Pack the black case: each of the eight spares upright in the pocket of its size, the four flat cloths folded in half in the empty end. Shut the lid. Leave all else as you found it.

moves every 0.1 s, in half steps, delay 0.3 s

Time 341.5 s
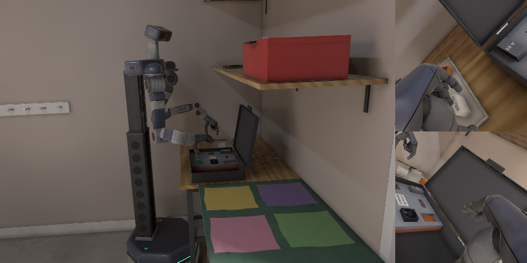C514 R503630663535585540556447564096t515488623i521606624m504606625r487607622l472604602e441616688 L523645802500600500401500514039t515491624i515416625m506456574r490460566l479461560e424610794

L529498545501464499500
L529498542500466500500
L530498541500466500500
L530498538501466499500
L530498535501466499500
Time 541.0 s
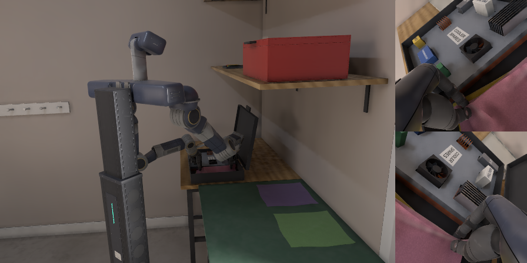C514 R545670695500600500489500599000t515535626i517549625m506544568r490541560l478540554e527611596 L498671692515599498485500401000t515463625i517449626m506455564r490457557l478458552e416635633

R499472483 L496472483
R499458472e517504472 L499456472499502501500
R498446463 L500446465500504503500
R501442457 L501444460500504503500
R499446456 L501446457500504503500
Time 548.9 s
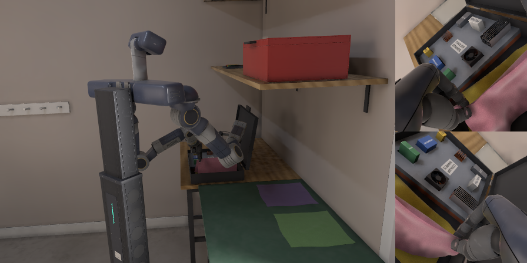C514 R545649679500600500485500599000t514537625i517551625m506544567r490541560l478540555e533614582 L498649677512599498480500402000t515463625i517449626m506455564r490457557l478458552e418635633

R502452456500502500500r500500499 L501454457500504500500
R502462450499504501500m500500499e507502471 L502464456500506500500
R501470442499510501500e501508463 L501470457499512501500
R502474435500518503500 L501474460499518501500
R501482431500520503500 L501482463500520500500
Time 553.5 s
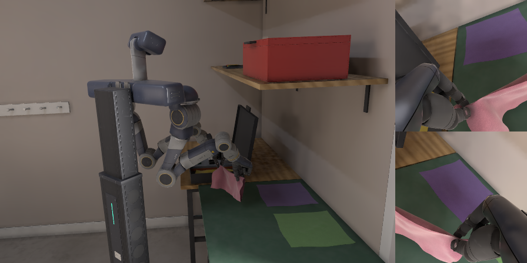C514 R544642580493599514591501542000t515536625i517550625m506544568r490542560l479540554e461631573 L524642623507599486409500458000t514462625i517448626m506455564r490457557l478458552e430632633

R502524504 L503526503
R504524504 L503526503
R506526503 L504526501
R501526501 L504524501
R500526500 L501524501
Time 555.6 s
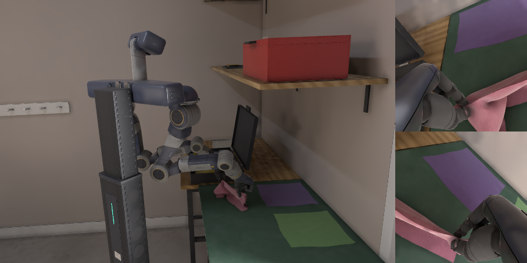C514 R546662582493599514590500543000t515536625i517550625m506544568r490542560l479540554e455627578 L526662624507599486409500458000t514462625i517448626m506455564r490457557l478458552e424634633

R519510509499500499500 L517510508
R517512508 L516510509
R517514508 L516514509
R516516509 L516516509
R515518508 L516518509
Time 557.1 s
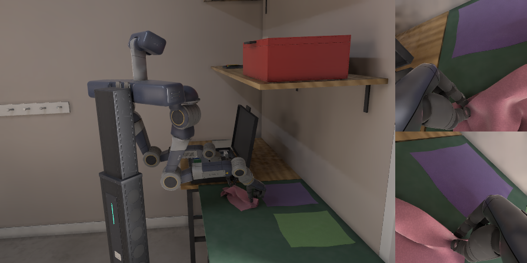C514 R561674588493599514591500542000t515536625i517550625m506544568r490542560l479540554e466633569 L541673631506599486409500458000t514462625i517448626m506455564r490457557l478458552e436630635

hold
R499500499 L497494500
L497488500t501494498i500505498m500501502r500501502l501501502
L497484500t501502499i499496500m500501506r500502504l501501503
L496480502t501507500i498489500m500502508r500502507l500501505e503500494
R497498500 L494478503t502509500i499488500m500501507r500501506l500501503
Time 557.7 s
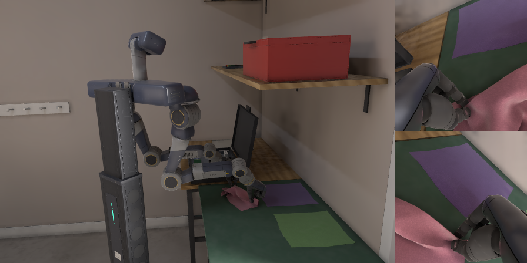C514 R562674589494599514591500542000t515536625i517550625m506544568r490542560l479540554e466633569 L542673631507599486409500457000t514462625i517448626m506455564r490457557l478458552e436629635

L493480502t501507500
L493480502500502500500t500503500i499496500r500500502l500500502
L492482503500504500500r500500502l500500502
L492482503500504500500m500500501
L489484503500504500500
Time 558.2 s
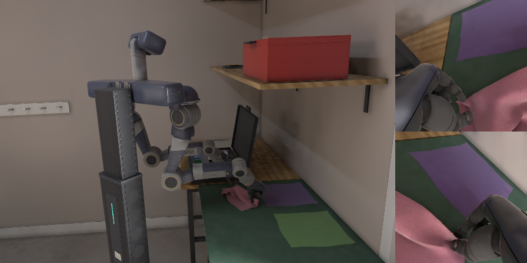C514 R562674589494599514591500542000t515536625i517550625m506544568r490542560l479540554e466633569 L541668632507599486409500458008t515470624i516437626m506457574r490460565l478460557e436630634

L487484502500504500500
L486484504500506500500l501501501
L486482504
L483484504500504500500
L482486502500506500500
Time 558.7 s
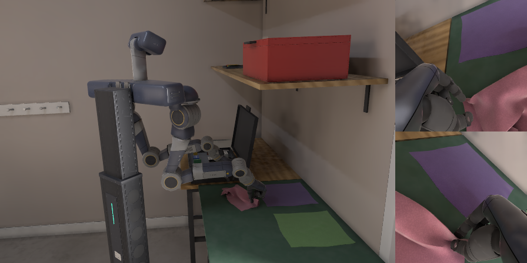C514 R562674589494599514591500542000t515536625i517550625m506544568r490542560l479540554e466633569 L539664632506599486408500461009t515470625i515436626m506457575r490460566l478460558e434630635

L480488504
L482488505500504500500
L485488502
L486492501500504500500
L489496501
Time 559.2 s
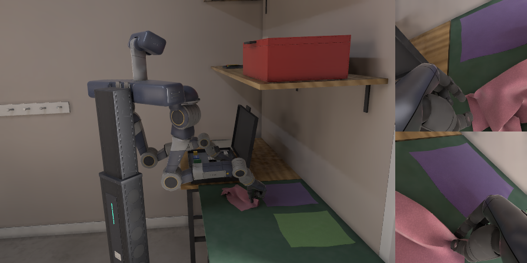C514 R562674589494599514591500542000t515536625i517550625m506544568r490542560l479540554e466633569 L534660633505599486406500465009t515470625i515436626m506457575r490460566l479461559e432631635

hold
hold
hold
L495500490501498496500t500504500i500496500
L491500481505494491500
L486502471509492487500t500503500i500497500
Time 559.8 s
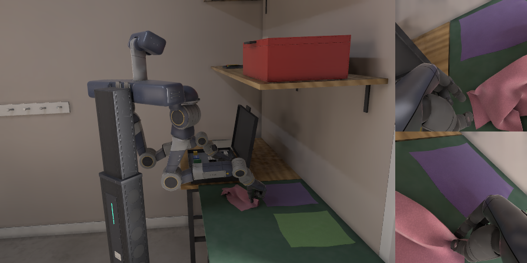C514 R562674589494599514591500542000t515536625i517550625m506544568r490542560l479540554e466633569 L532659634505599485405500467009t515470625i515436626m506457575r490460566l479461559e430632635

L486504465510490482500
L486510465510490482500
L489514468510490482500
L490516472510490480500
L490518475510490480500
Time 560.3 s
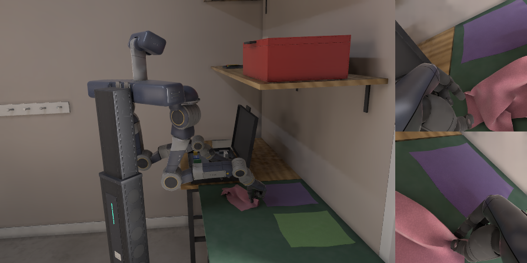C514 R562674589494599514591500542000t515536625i517550625m506544568r490542560l479540554e466633569 L531660629515599492408511462014t515474625i515433626m506457575r490460566l479461559e423634633

L490518478510488482500
L493520481510490482500
L498524485506494487500
L499528489504496493500
L501532493
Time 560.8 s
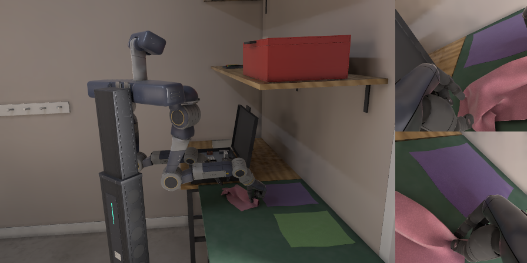C514 R562674589494599514591500542000t515536625i517550625m506544568r490542560l479540554e466633569 L529664622532595504416530455014t515474625i515433626m506457575r490460566l479461559e415635631

L500532494
L500526497
L500518497
hold
hold
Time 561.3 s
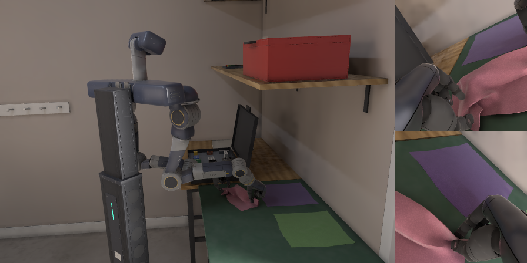C514 R562674589494599514591500542000t515536625i517550625m506544568r490542560l479540554e466633569 L529672619538592508419537454014t515474625i515433626m506457575r490460566l479461559e414635630

L499498501
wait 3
L497500500
L499502499
L499504499
L499502499
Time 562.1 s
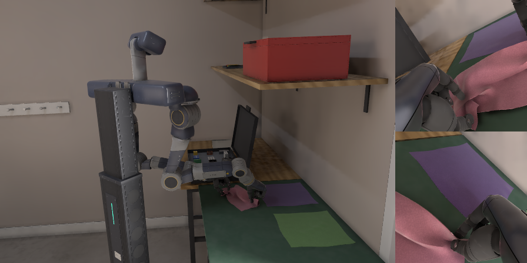C514 R562674589494599514591500542000t515536625i517550625m506544568r490542560l479540554e466633569 L530675619538592508419537454014t515474625i515433626m506457575r490460566l479461559e415635630

L497504500
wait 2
Lt500502500
hold
Lt500503500
hold
L496502502t500503501
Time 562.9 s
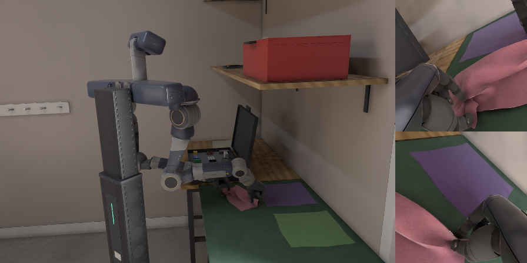C514 R562674589494599514591500542000t515536625i517550625m506544568r490542560l479540554e466633569 L530675619538592508419537454012t515472624i515433626m506457575r490460566l479461559e415635630

L494502503500502500500t500504501
L490502505499504501500
L488504508500504503500
L485504511500504503500
L484504512499504504500
L485504511499506504500t498505501
L486506509500506503500
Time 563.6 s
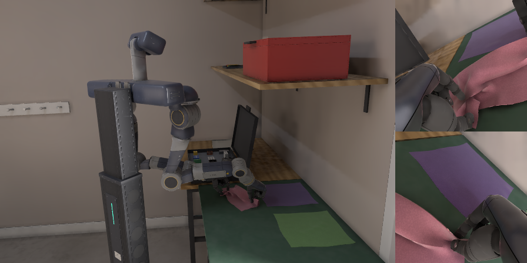C514 R562674589494599514591500542000t515536625i517550625m506544568r490542560l479540554e466633569 L528675620537593507418536456013t516473624i515433626m506457575r490460566l479461559e413636631

L485506511499504501500
L484506512499504501500
L484506512500506503500t497506501
L485506511499506504500
L485504511499504504500
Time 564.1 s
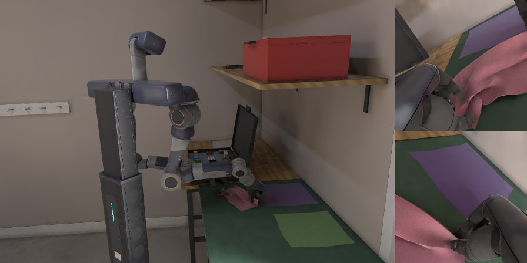C514 R562674589494599514591500542000t515536625i517550625m506544568r490542560l479540554e466633569 L525675622535594504415534459012t516472624i515433626m506457575r490460566l479461559e409636631

L485506511500504503500t497506501
L485506511500506503500t498506501
L484506512500506503500
L484506512500504503500
L483506509499504504500
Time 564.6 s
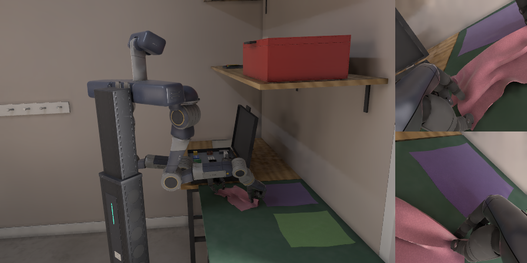C514 R562674589494599514591500542000t515536625i517550625m506544568r490542560l479540554e466633569 L522675625533594501412531464013t515473624i515433626m506457575r490460566l479461559e405636630

L483506509499504504500t498506501
L486506509500504503500
L488506508500504503500
L490506508
L493506505t498506500
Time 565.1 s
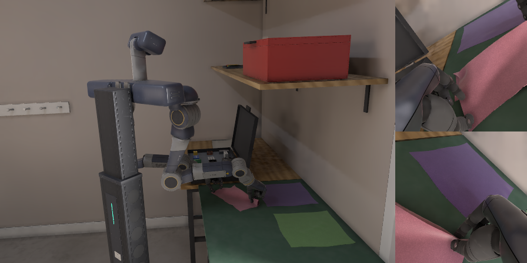C514 R562674589494599514591500542000t515536625i517550625m506544568r490542560l479540554e466633569 L519675627530595499410528467014t515474625i515433626m506457575r490460566l479461559e402636630

hold
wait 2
Lt498505501
L494506500500502503500t498504501
L494508500500504506500
L497508500500506508500
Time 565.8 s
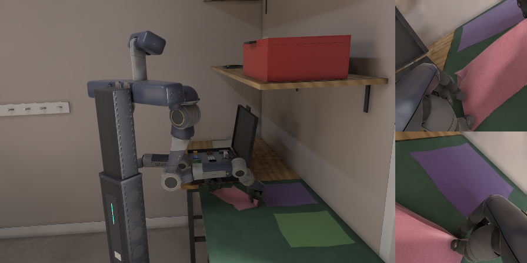C514 R562674589494599514591500542000t515536625i517550625m506544568r490542560l479540554e466633569 L518675628529596499409528469015t515475624i515433626m506457575r490460566l479461559e401636629

L499510501499508513500
L500510500499508513500
L500510500501510514500
L497510500499510516500
L497510500499510516500
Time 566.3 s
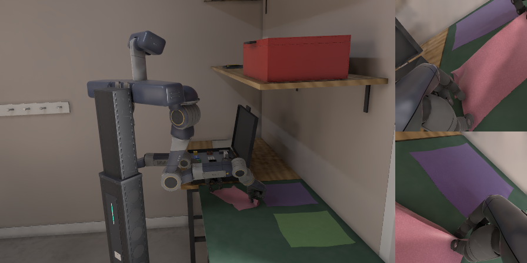C514 R562674589494599514591500542000t515536625i517550625m506544568r490542560l479540554e466633569 L518676628523597497406521473014t515473624i515433626m506457575r490460566l479461559e403636630

L499510499499510516500
L499510499501508514500t498506501
L497510500501508514500
L497510500499508513500
L497510500499506510500
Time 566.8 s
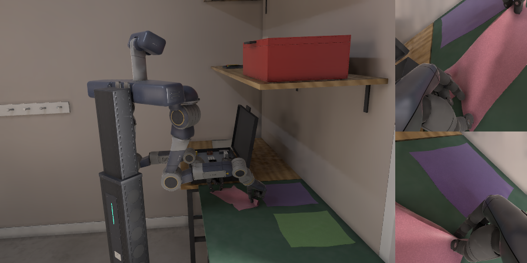C514 R562674589494599514591500542000t515536625i517550625m506544568r490542560l479540554e466633569 L519676627509599495402508482013t515473624i515433626m506457575r490460566l479461559e410636631

L496510502500506508500
hold
hold
L493508499t499504500
Lt499503500
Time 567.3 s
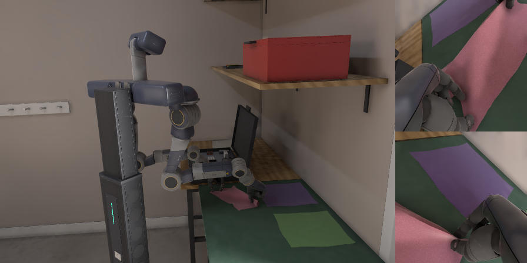C514 R562674589494599514591500542000t515536625i517550625m506544568r490542560l479540554e466633569 L519677627500600494401500488015t515475625i515433625m506457575r490460566l479461559e415635632

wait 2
Lt500497500i500504500
L497508500t500494500i500505500
Li500505500
L499510501t500495500i500505500
L500510500t500495500i500505500
L500508500t500495500i501505500
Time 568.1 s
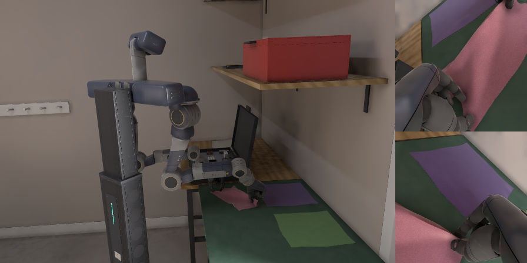C514 R562674589494599514591500542000t515536625i517550625m506544568r490542560l479540554e466633569 L520677627501600495401500488011t515472625i515436626m506457575r490460566l479461559e416635632

L500508500t500495500i501505500
L500508500t500495500i501505500
L500508500t500495500i500505500
L500508500t500495500i500505500
L499508499t500494499i501505499
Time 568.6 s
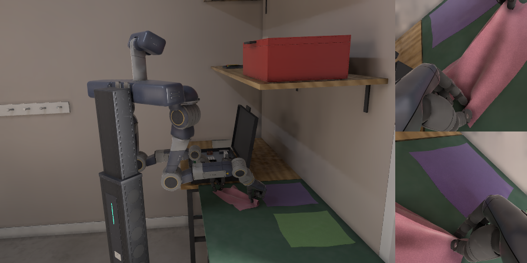C514 R562674589494599514591500542000t515536625i517550625m506544568r490542560l479540554e466633569 L521677628501600495401500488000t515465625i516443626m506457575r490460566l479461559e417635632

Lt500495500i501505499
L497508500t500495499i500504499
Lt501490497i501508497m500500498r500500498l500500499
L497508500t501485495i502514495m500500497r500500497l500500497
Lt501484495i502514495m500500497
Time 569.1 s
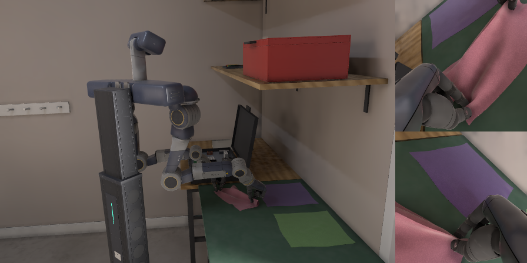C514 R562674589494599514591500542000t515536625i517550625m506544568r490542560l479540554e466633569 L522677628500600495401500488000t515463626i517447626m506457575r490460566l479461559e418635632

L497506500t501485495m500500497r500500497l501500497
Lm500500497r500500497l501499498
L496506499m500500497r500500497l501499498
Li502513495m500500497r500500497l500500498
Lm500500497r500500497l500500498
Lm500500497l500500498
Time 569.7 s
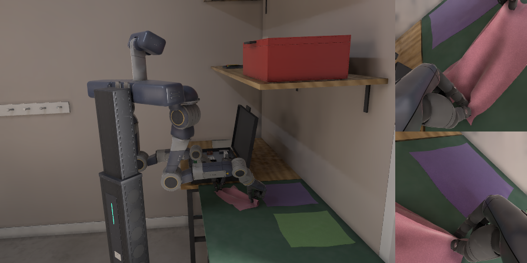C514 R562674589494599514591500542000t515536625i517550625m506544568r490542560l479540554e466633569 L522677628500600495401499488000t515461625i517449625m506457570r490460562l479460556e419635633

Lm500500497r500499497l500499498
Lm500500497
Lm500499498l500499499
L496504499r499499499l500499499
L497496500i502512496m500499499
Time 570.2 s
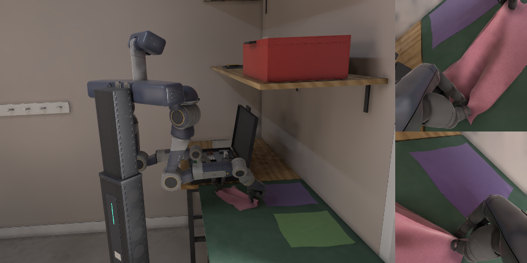C514 R562674589494599514591500542000t515536625i517550625m506544568r490542560l479540554e466633569 L522677628500600495401499488000t514461625i517449626m506457566r491460558l479460552e418635633

L499486501t502487496m500499499r499499499
L503474503i502512496r500498499
L506468503500498500500
L512470505499496499500
L516474506496492499500t502488496i502511496
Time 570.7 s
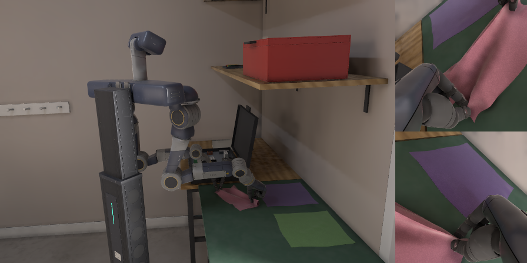C514 R562674589494599514591500542000t515536625i517550625m506544568r490542560l479540554e466633569 L522675628499600495401499488000t514461625i517449625m506455563r490458556l478458551e419635633

L523476510496490499500
L526478513497492500500
L529480513497492500500t501488496
L532482513497490497500
L530486511497492497500
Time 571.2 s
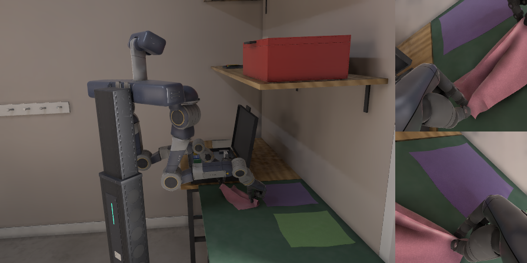C514 R562674589494599514591500542000t515536625i517550625m506544568r490542560l479540554e466633569 L527668630500600492402499482000t515461625i517448626m506455563r490457556l478458551e424634633

L529488513499494499500
L530488514
L530490514
L530492514
L530492511
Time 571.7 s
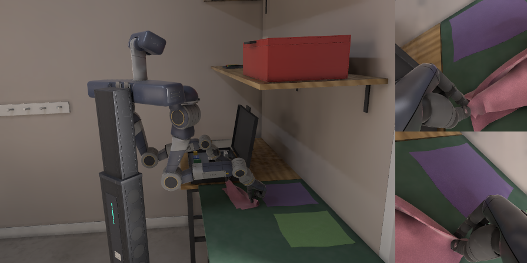C514 R562674589494599514591500542000t515536625i517550625m506544568r490542560l479540554e466633569 L536664634502599490403499475000t515461625i517448626m506455563r490457556l478458551e432631635

L530492511
L530496511
L533500511
L534504510
L531508507
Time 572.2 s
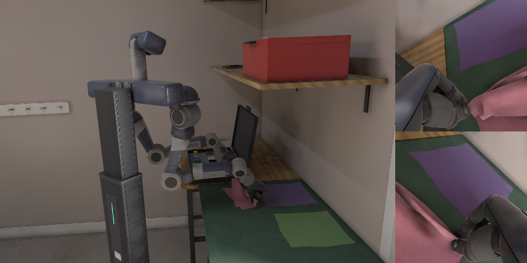C514 R562674589494599514591500542000t515536625i517550625m506544568r490542560l479540554e466633569 L545662637502599490403499475000t515461625i517448626m506455563r490457556l478458551e441627637

L523512507
L503516503
L480518498
L467518495
L463516493
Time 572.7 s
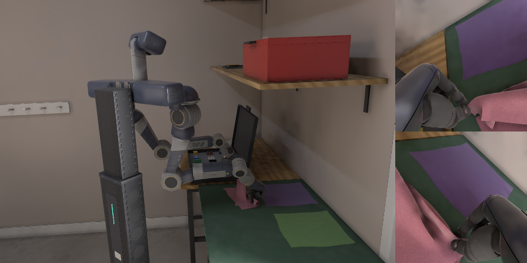C514 R562674589494599514591500542000t515536625i517550625m506544568r490542560l479540554e466633569 L553665639502599490403499476000t515461625i517448626m506455563r490457556l478458551e449622638

L463514493
L464512495
L469508496
L473506494
L478504494
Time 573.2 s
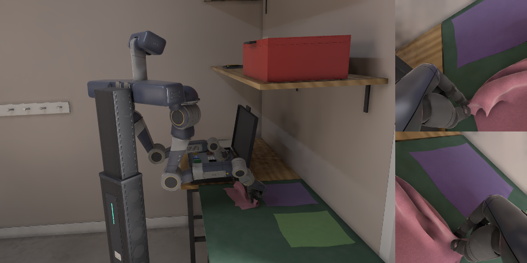C514 R562674589494599514591500542000t515536625i517550625m506544568r490542560l479540554e466633569 L545669638502599490403500475000t515461625i517448626m506455563r490457556l478458551e441627637

L483502495
L490500499
hold
hold
hold
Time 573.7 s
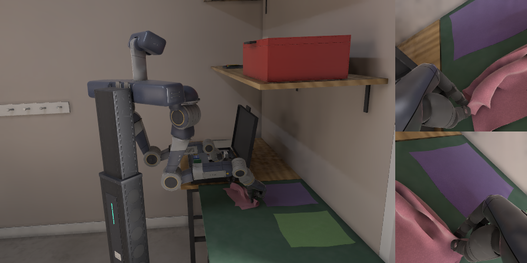C514 R562674589494599514591500542000t515536625i517550625m506544568r490542560l479540554e466633569 L539671637502599490403500475000t515461625i517448626m506455563r490457556l478458551e435630636

hold
L500490500
L504482501
L510474501
L514470502
L517470502
L519474503
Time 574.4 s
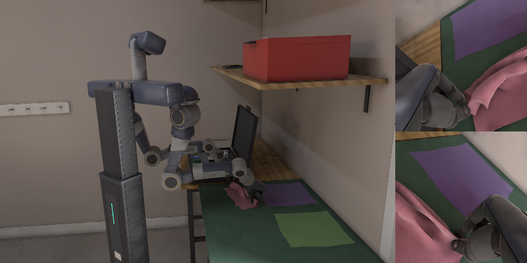C514 R562674589494599514591500542000t515536625i517550625m506544568r490542560l479540554e466633569 L540669637502599490403499475000t515461625i517448626m506455563r490457556l478458551e436629636

L520474505499500499500
L520474505
L523476505
L526476504
L527480506
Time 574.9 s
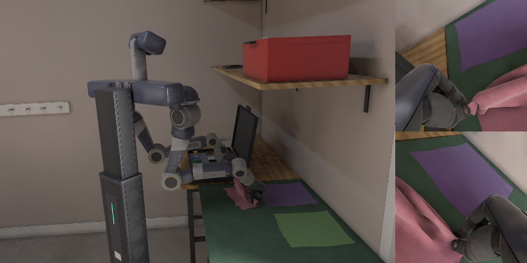C514 R562674589494599514591500542000t515536625i517550625m506544568r490542560l479540554e466633569 L545662638502599490403500475000t515461625i517448626m506455563r490457556l478458551e442626637

L527486506
L527492506
L529496504
L527498506
L523500505
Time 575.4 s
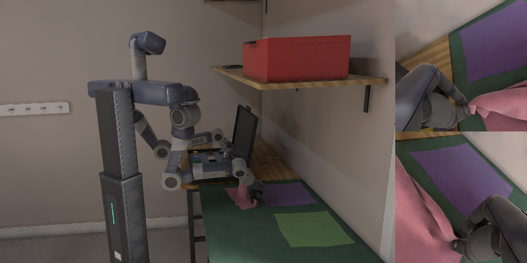C514 R562674589494599514591500542000t515536625i517550625m506544568r490542560l479540554e466633569 L553657640502599489403499475000t515461625i517448626m506455563r490457556l478458551e449621638

L516500503
L511498502
hold
hold
hold
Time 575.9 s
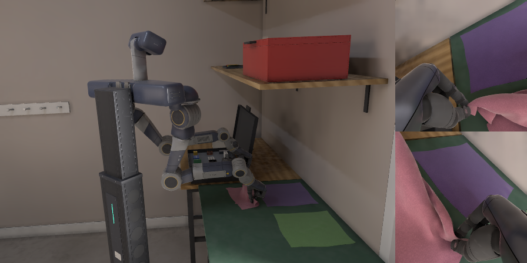C514 R562674589494599514591500542000t515536625i517550625m506544568r490542560l479540554e466633569 L560657641502599489403499475000t515461625i517448626m506455563r490457556l478458551e456616639

hold
L496506499
L496514496
L493522493
L493524493
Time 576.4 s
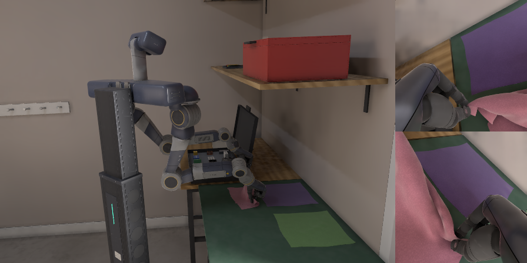C514 R562674589494599514591500542000t515536625i517550625m506544568r490542560l479540554e466633569 L561657641502599489403500475000t515461625i517448626m506455563r490457556l478458551e456616639

L493528493501500499500
L493528493
L491526495
L493520496
L494514497
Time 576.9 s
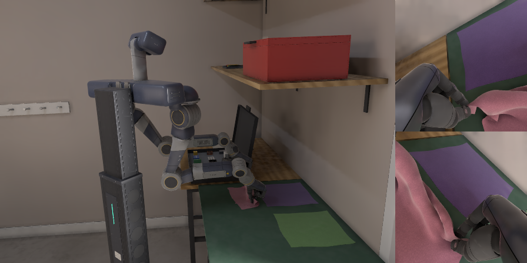C514 R562674589494599514591500542000t515536625i517550625m506544568r490542560l479540554e466633569 L560664639503599490403500475000t515461625i517448626m506455563r490457556l478458551e455617638

L496510499
hold
hold
L497498500
hold
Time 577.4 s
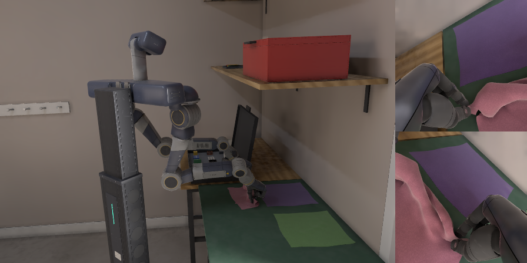C514 R562674589494599514591500542000t515536625i517550625m506544568r490542560l479540554e466633569 L559669639503599490403500475000t515461625i517448626m506455563r490457556l478458551e454618637

Rt501508498i501493498r500499501 Lt501489496
R497490500t501504498i501498499m500500502r500499502l500500502 L497492500t501495498i501505498m500501503r500501502l500501501
R497484500t500496499i499509500m500500504r500498503 L497484500t500505499i499493500m500502507r500501503l501502505
Rt501491499i498520502m500500505r500498504 Lt500512500i498484500m500501507r500502508
Rt500490500i498519500m500500504l500500502 Lt500514500i498484500m500500506r500501505l501502507
Ri499511499 Li499489500m500500502
R497496500t500497500r500501501l500500502 L499494499t501504500m500500502r500500502
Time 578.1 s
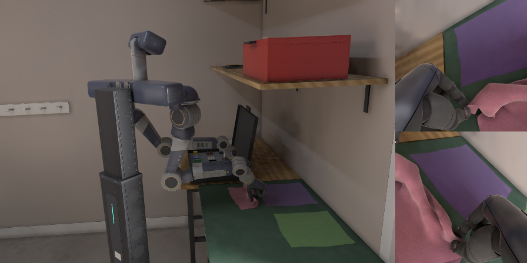C514 R562672589494599514591500542000t515535624i517553626m506544571r490540562l479540556e466633568 L559667639503599490403500475000t515462624i517446626m506457567r490458558l479460554e453618638

R496482499 L496482499m500500502
R496468499r500501501l500499502 L491470498500502500500r500500502
R494464497 L486470498m500500502r500500502
R491468495497502500500 L483476498501504501500
R485474492493510499500e485494513 L476482494503512503500r500501501
